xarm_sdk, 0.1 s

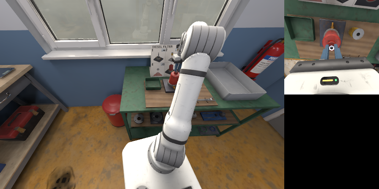R 559 -293 198, 1 -1 -100, -3 -100 0, 16. Camera 0 131 640, 63 -16 -76, -24 -97 0
arm.set_servo_cartesian([559.4, -292.8, 198.4, 179.7, -0.4, -1.7])
arm.set_gripper_position(127)

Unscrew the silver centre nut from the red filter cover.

arm.set_servo_cartesian([558.7, -292.7, 199.1, 179.5, 0.3, 29.8])
arm.set_gripper_position(89)
